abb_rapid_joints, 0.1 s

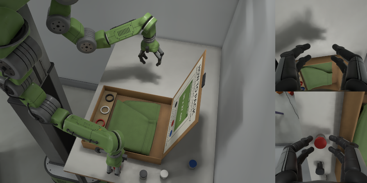R joints 11 -26 39 77 145 109 45, 378 -254 45, 0 0 -100, 1 100 0, 42, tips 18 -29 147, 18 29 147, -18 29 147, -18 -29 147. L joints 19 -24 47 88 133 133 -74, 424 307 181, 12 0 -99, 99 -11 12, 59, tips 19 38 147, 18 -37 146, -18 -37 147, -18 37 147. Torso joints 837. Base. Camera 575 -666 1220, -14 58 -80, 97 23 0
T_ROB_R: MoveAbsJ [10.9,-26.4,39.2,76.6,145.1,108.7,44.9], vmax, fine, tool0;
T_ROB_R: g_MoveTo 42.4;
T_ROB_R: Set_thumb [18.2,-29.3,146.8];
T_ROB_R: Set_index [18.4,29.1,146.5];
T_ROB_R: Set_middle [-18.4,29.0,146.5];
T_ROB_R: Set_ring [-18.4,-29.2,146.5];
T_ROB_L: MoveAbsJ [19.5,-23.5,47.4,88.1,133.4,133.2,-73.9], vmax, fine, tool0;
T_ROB_L: g_MoveTo 58.6;
T_ROB_L: Set_thumb [18.7,37.5,146.6];
T_ROB_L: Set_index [18.4,-37.1,146.4];
T_ROB_L: Set_middle [-18.4,-37.2,146.7];
T_ROB_L: Set_ring [-18.4,37.5,146.6];
Set_torso [837.0];
Set_base [0.0,0.0,0.0];

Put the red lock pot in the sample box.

T_ROB_R: MoveAbsJ [10.9,-25.8,38.1,75.9,145.9,107.0,45.6], vmax, fine, tool0;
T_ROB_R: g_MoveTo 42.9;
T_ROB_R: Set_index [18.4,29.7,146.7];
T_ROB_R: Set_middle [-18.4,28.8,146.6];
T_ROB_R: Set_ring [-18.4,-29.7,146.7];
T_ROB_L: g_MoveTo 58.2;
T_ROB_L: Set_index [18.4,-36.8,146.4];
T_ROB_L: Set_middle [-18.4,-37.8,146.6];
T_ROB_L: Set_ring [-18.4,37.1,146.5];
Set_base [-0.1,0.0,0.0];
